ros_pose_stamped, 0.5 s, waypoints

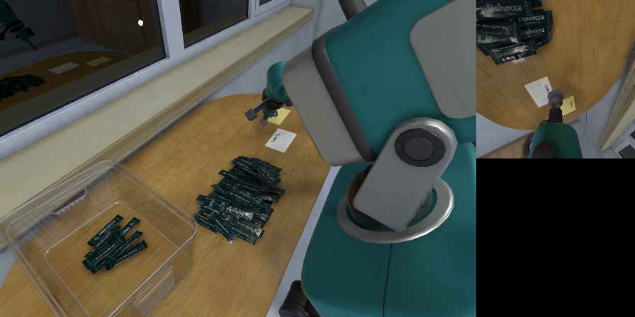R 432 -429 129, 29 -20 -93, 95 1 30, 40. Camera 172 216 591, 35 -66 -67, -87 -49 2
pose: {position: {x: 0.4318, y: -0.4288, z: 0.1292}, orientation: {x: 0.704, y: 0.687, z: 0.036, w: 0.177}}
gripper: {position: 0.0400}

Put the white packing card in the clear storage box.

pose: {position: {x: 0.4003, y: -0.5360, z: 0.0331}, orientation: {x: 0.758, y: 0.645, z: 0.006, w: 0.096}}
